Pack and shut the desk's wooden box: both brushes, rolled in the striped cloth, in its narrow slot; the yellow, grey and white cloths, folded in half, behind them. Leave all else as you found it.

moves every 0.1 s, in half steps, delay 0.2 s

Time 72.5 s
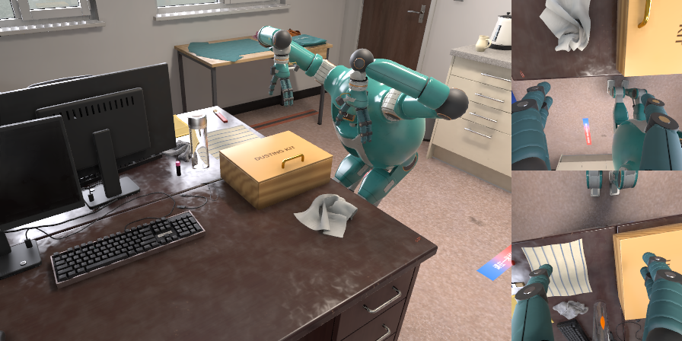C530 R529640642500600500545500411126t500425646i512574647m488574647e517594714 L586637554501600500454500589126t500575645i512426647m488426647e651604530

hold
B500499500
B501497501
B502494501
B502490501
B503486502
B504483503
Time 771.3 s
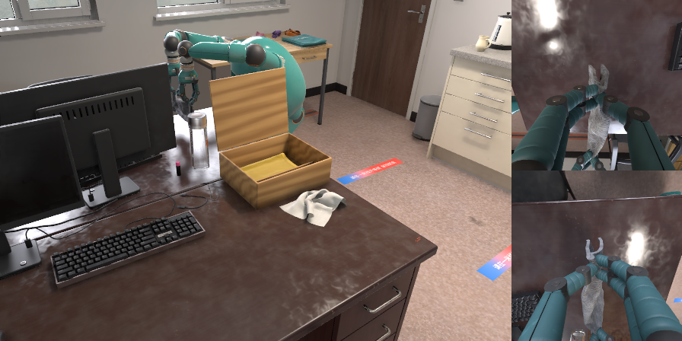C530 R406660713500600500583500555000t500495645i512506647m488505646e401612785 L428659679500600500417500445000t500506645i512495646m488495647e502603668

hold
hold
hold
hold
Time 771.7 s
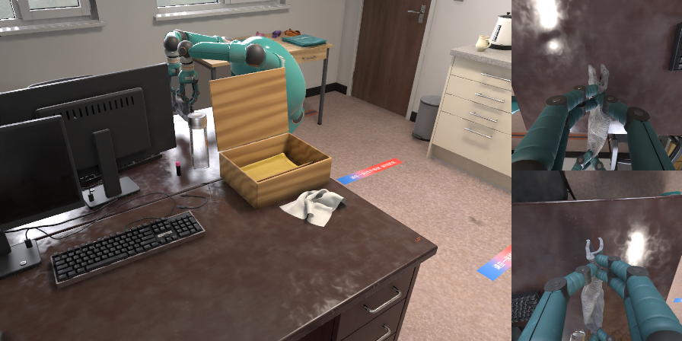C530 R406660713500600500583500555000t500495645i512506647m488505646e401612785 L428659679500600500417500445000t500506645i512495646m488495647e502603668

R500498500
R503494503500502500500 L502494502500502500500
R508488508498504502500 L505488505500504502500
R513478513499508504500e498478517 L507478511498506502500
R519472518497510505500e496472519 L507472513497510505500
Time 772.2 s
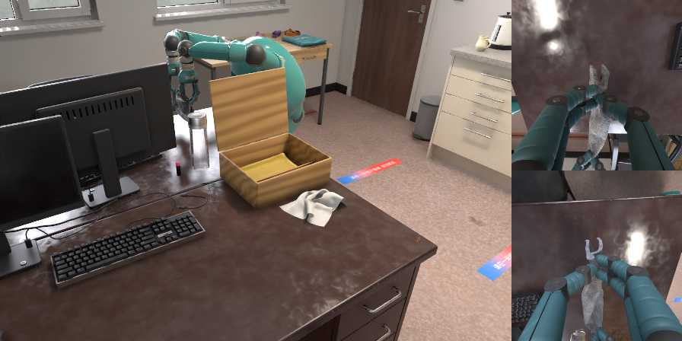C530 R406659713500600500584500554000t500495645i512506647m488505646e401612786 L429658679500600500416500446000t500506645i512495646m488495647e502603668

R526466525497512505500 L510466516497512505500
R529462530497514505500 L513464520497514505500
R531464530497514505500 L515464521497514507500
R533466529497514507500 L517464521497514507500
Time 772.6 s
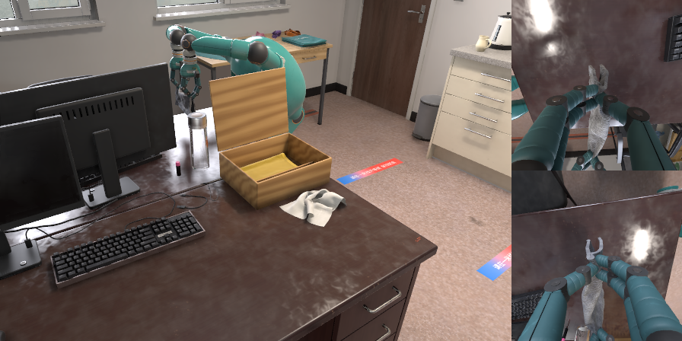C530 R411652718496600498588505547000t500495645i512506647m488505646e400606790 L430652682497600498412496452000t500506645i512495646m488495647e505601668

R536468531497514507500 L517468523497514507500
R536470531497514507500e506466519 L518470525497514507500
R536472531497516507500 L518472525497514507500
R540474532498516509500 L520474524498516509500
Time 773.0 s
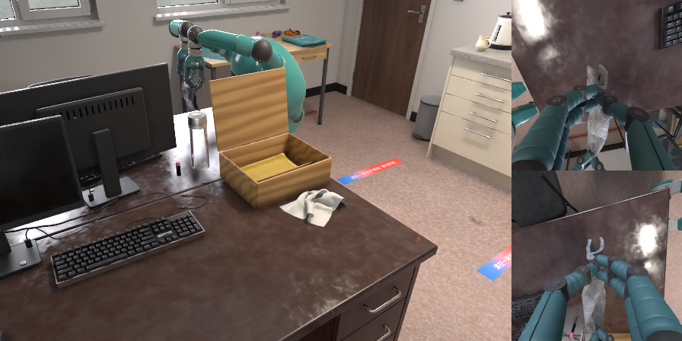C530 R418645724490599496592510538000t500495645i512506647m488505646e399600795 L434644687491599496408490462000t500506645i512495646m488495647e509598668

R542476531498514509500 L520476524498516509500
R542478531499514506500 L520478526497514507500
R535482529499514506500 L520482524497512507500
R530486524499512506500 L517486521497512507500
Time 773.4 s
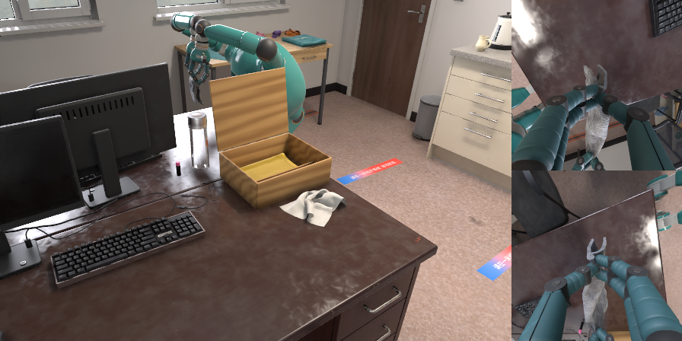C530 R427639731483599496595517526000t500495645i512506647m488504646e402593798 L438639692484599496405484474000t500506645i512495646m488495647e514597667

R525490519499508504500e513478505 L514490515499510504500
R517494512498504502500 L509494512500506502500
R508496506
R502498502500502500500
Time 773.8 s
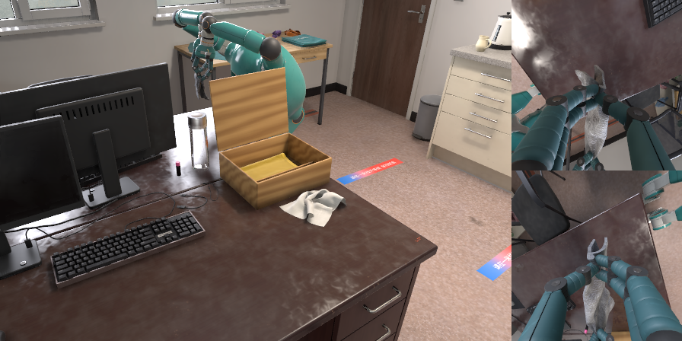C530 R433636737479598496596521519000t500495645i512506647m488504646e404589799 L441636696480598496404479482000t500506645i512495646m488495647e518596667

hold
hold
hold
hold
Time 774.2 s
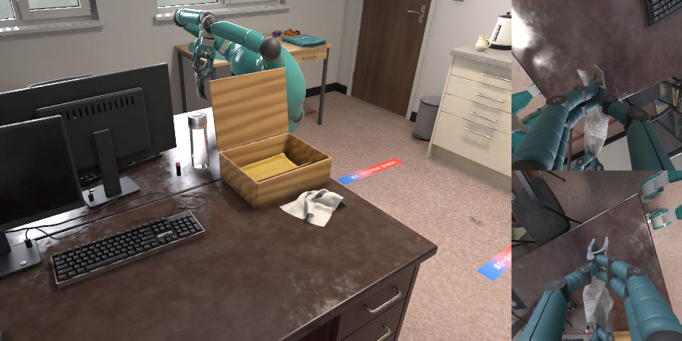C530 R434636737479598496596522517000t500495645i512506647m488504646e405588800 L442636697479598496404479482000t500506645i512495646m488495647e519596667

hold
hold
hold
hold
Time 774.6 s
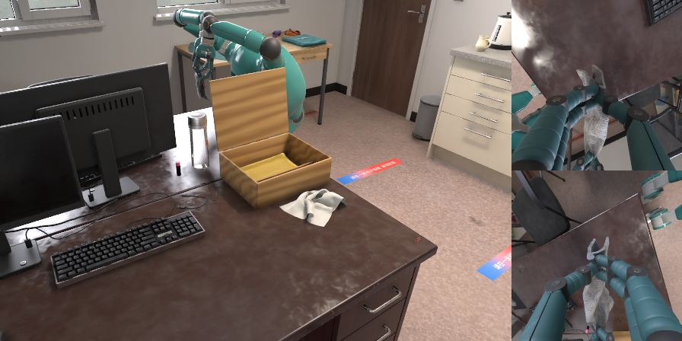C530 R434636737479598496596522518000t500495645i512506647m488504646e405588800 L442636697479598496404479482000t500506645i512495646m488495647e518596667

hold
hold
hold
hold
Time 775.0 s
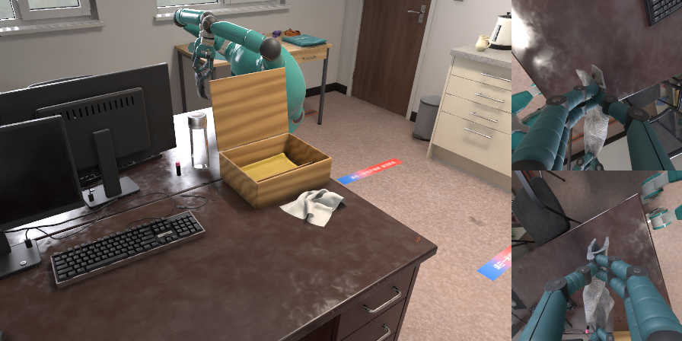C530 R434636737479598496596522518000t500495645i512506647m488504646e405588800 L442636697480598496404479482000t500506645i512495646m488495647e518596667

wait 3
B499501500
B496504499
R502500500 B491508498
L504498499500500502500 B486512498
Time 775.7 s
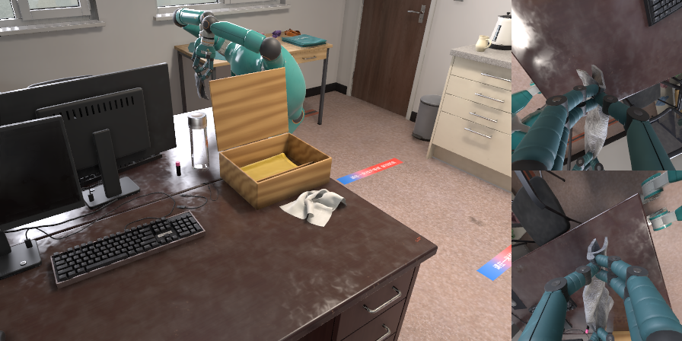C530 R434636737479598496596522518000t500495645i512506647m488504646e405588800 L442636697480598496404479482000t500506645i512495646m488495647e519596667

B482516497
B478520496
B473524495
B470528495
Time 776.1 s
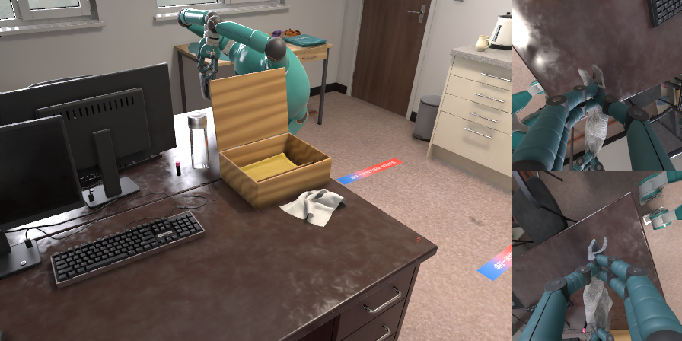C530 R441636736479598496596522517000t500495645i512506647m488504646e412588799 L448635696479598496404479483000t500506645i512495646m488495647e525596666

B467531495
B464532494
B462534493
B461536493
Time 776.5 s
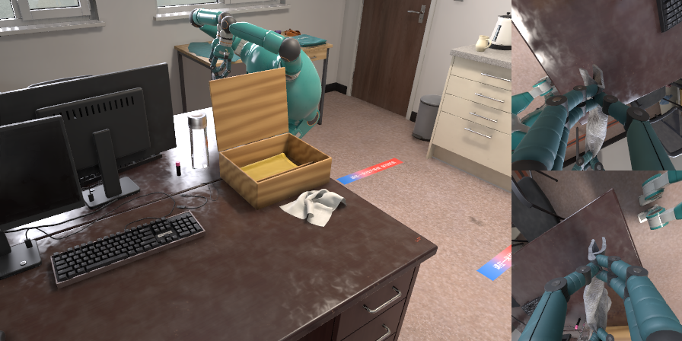C530 R457636735479598496596522516000t500495645i512506647m488504646e430588798 L464635695479598497404479484000t500505645i512495646m488495647e541596663

L502500500 B460537493
B459538493
B459538493
B459537493
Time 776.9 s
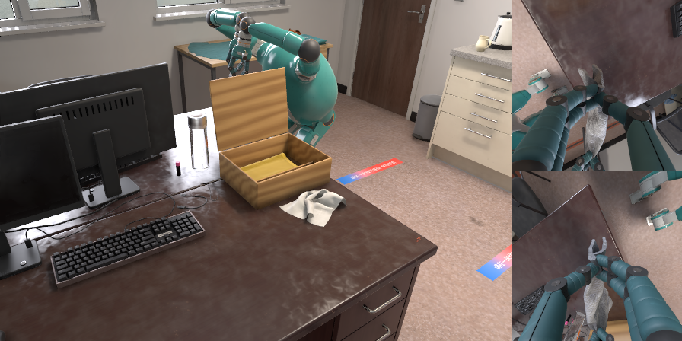C530 R479636732479598497597522513000t500495645i512506647m488504646e453588796 L485636692479598497403479486000t500505645i512495646m488495647e561596659

B460535493
B462534493
B465532494
B468530494
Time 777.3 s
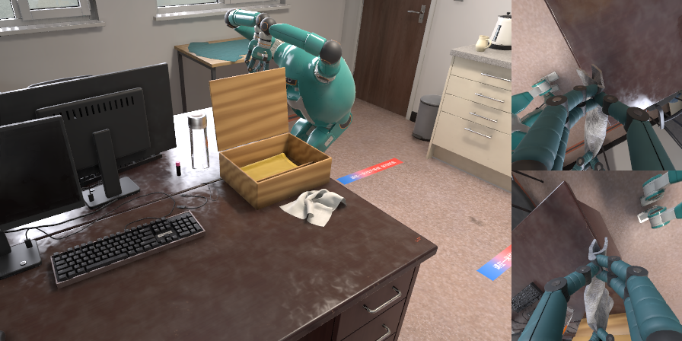C530 R502636730478598497597522511000t500495645i512506647m488504646e477588794 L507636689479598497403478488000t500505645i512495646m488495647e582596654

B471527495
B474524495
B478520496
B482516497
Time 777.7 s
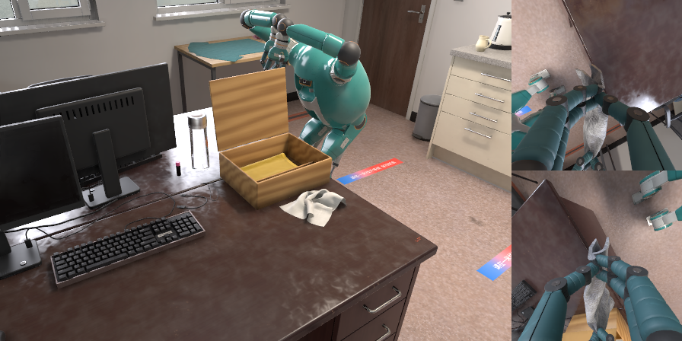C530 R520636727478598498597522510000t500495645i512506647m488504646e496588792 L525636686479598498403478490000t500505645i512495646m488495647e599597650

B487512498
B491508498
hold
B499501500
